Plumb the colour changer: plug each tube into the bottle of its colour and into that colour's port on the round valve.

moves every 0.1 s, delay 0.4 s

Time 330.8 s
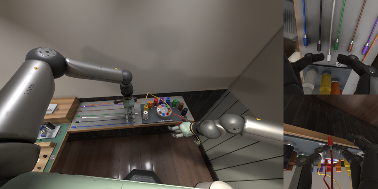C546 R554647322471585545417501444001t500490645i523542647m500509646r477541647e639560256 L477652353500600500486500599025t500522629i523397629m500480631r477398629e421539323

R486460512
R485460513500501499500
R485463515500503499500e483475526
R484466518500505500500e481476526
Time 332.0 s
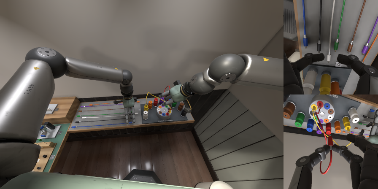C546 R536601344479585548408500461001t500490645i523542647m500509646r477541647e622533284 L477651353500600500486500599025t500522629i523397629m500480631r477398629e421539322

R492503523499522501500e459480516
R494506522499523502500e458485515
R494508520499523502500e458489514
R494509520499522502500e457492513
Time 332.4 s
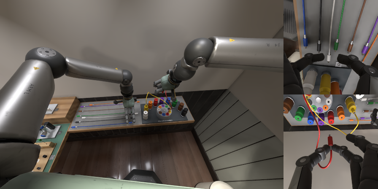C546 R530596357493586551401499489001t500490645i523542647m500509646r477541647e605522295 L477651353500600500486500599025t500522629i523397629m500480631r477398629e421539322

R494511518499520501500e462501513
R495515515499517501500e469511514
R497521508499511501500e481516512
R500525502e490517510
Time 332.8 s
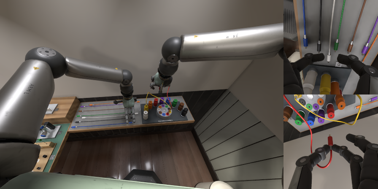C546 R528599367508587549403496523001t500490645i523542647m500509646r477541647e587515301 L477651353500600500486500599025t500522629i523397629m500480631r477398629e421539322

R501526499501501500500e495516508
R500525498e496516507
R499524498500500500500e497516506
R500523498e497515506
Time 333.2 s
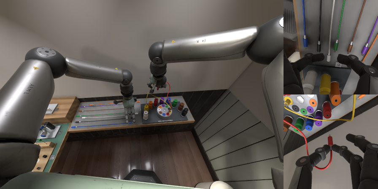C546 R526607373517588544410495543001t500490645i523542647m500509646r477541647e574517306 L477651353500600500486500599025t500522629i523397629m500480631r477398629e422539322

R500520499
R500517498
R501509498
hold
